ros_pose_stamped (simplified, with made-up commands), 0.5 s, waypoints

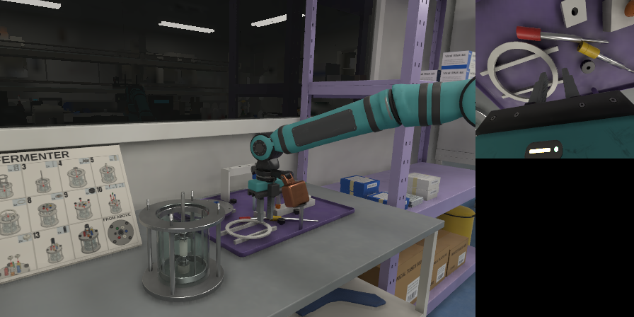R 722 166 844, 0 0 -100, -5 -100 0, 28. Base. Camera 18 842 1212, 77 -61 -19, -62 -78 2
pose: {position: {x: 0.7215, y: 0.1655, z: 0.8440}, orientation: {x: 1.000, y: -0.027, z: 0.001, w: 0.001}}
gripper: {position: 0.0279}
base: {forward: 0.0000, left: 0.0000, turn_left: 0.000}

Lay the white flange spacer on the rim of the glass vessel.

pose: {position: {x: 0.7210, y: 0.1661, z: 0.8285}, orientation: {x: 1.000, y: -0.027, z: 0.001, w: 0.001}}
